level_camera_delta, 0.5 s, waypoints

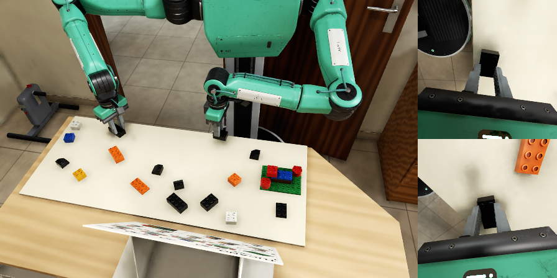R -380 834 846, 0 100 -1, -64 -1 -77, 25. L -5 812 795, 0 100 -1, -34 -1 -94, 25. Base. Camera 877, -4 73 68, 100 5 0

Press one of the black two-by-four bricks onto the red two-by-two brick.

R500500500500500500475 L628438383501490500475 B500500500
